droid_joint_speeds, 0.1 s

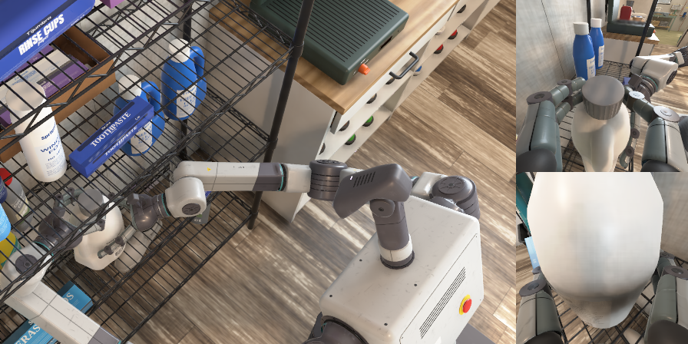R joints 86 -6 -55 59 -130 28 -99, 802 292 109, 56 76 -32, 81 -59 0, 126, tips 0 -76 144, 12 76 146, -12 76 146. L joints 81 37 -13 58 -73 91 -162, 807 300 238, 25 -92 -29, -97 -26 0, 49, tips 0 35 145, 12 -31 146, -12 -32 146. Torso joints 18. Camera 205 648 1517, 25 -45 -85, -75 -65 12

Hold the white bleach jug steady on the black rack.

[0.00, 0.00, 0.00, 0.00, 0.00, 0.00, 0.00, 0.02, 0.000, 0.000, 0.000, 0.000, 0.000, 0.000, 0.000, 0.000, 0.000, 0.00, 0.00, 0.00, 0.00, 0.00, 0.00, 0.00, 0.73, 0.000, 0.000, 0.000, 0.000, 0.000, 0.000, 0.000, 0.000, 0.000, 0.000]
